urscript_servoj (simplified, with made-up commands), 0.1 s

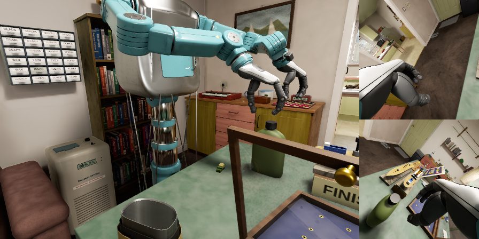R joints 64 23 -81 91 25 -70 70, 548 -69 229, 7 -1 -100, 99 8 7, 47, tips 15 16 125, 21 78 125, 4 78 125. L joints 69 28 -81 84 35 -100 113, 544 229 238, 0 0 -100, -51 -86 0, 45, tips 15 -17 125, 22 -77 125, 4 -77 125. Torso joints 411. Base. Camera 767 -643 350, -69 68 -25, 71 70 -3
right: servoj([1.1205, 0.4047, -1.4193, 1.5804, 0.4350, -1.2216, 1.2133])
right: rq_move(130)
right: set_thumb([0.015, 0.016, 0.125])
right: set_index([0.021, 0.078, 0.125])
right: set_middle([0.004, 0.078, 0.125])
left: servoj([1.2000, 0.4903, -1.4117, 1.4584, 0.6148, -1.7428, 1.9691])
left: rq_move(136)
left: set_thumb([0.015, -0.017, 0.125])
left: set_index([0.022, -0.077, 0.125])
left: set_middle([0.004, -0.077, 0.125])
set_torso([0.411])
set_base([0.000, 0.000, 0.0000])

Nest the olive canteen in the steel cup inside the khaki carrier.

right: servoj([1.1614, 0.3067, -1.4233, 1.4569, 0.5589, -1.1536, 1.0629])
right: set_index([0.021, 0.078, 0.126])
right: set_middle([0.004, 0.078, 0.126])
left: servoj([1.1992, 0.4898, -1.4120, 1.4571, 0.6144, -1.7414, 1.9692])
left: rq_move(137)
left: set_thumb([0.016, -0.017, 0.125])
left: set_index([0.021, -0.077, 0.125])
set_base([0.000, 0.000, 0.0001])
